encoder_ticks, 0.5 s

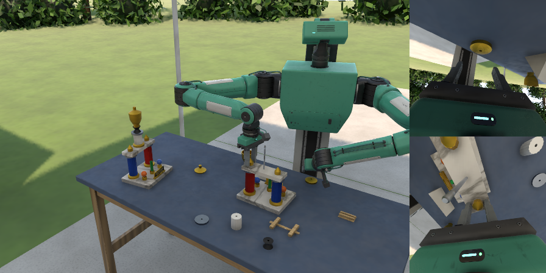R joints 93 54 -92 122 -89 89 7, 484 -227 174, 0 0 -100, 87 -49 -1, 31. L joints 87 25 -115 115 128 -61 84, 288 20 62, -72 -19 -67, 25 -97 0, 72. Torso joints 538. Base. Camera 1739 16 869, -86 -30 -42, -32 95 -3
3102,2661,1000,3432,1040,3061,2131,31,3039,2327,734,3359,3508,1351,3009,72,538,0,0,2048

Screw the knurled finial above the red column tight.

3102,2663,1002,3432,1040,3060,1425,31,3039,2327,735,3360,3508,1350,3009,72,537,0,0,2048
